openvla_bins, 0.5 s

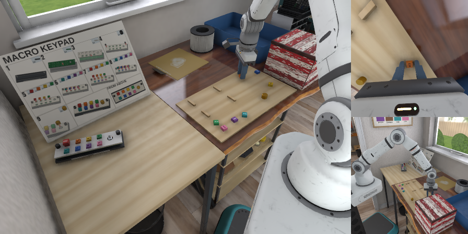R 291 -190 972, 4 71 71, -11 -70 71, 28. Base. Camera 577, -4 -72 -70

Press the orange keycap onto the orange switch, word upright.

128 128 128 128 128 128 0 128 128 128
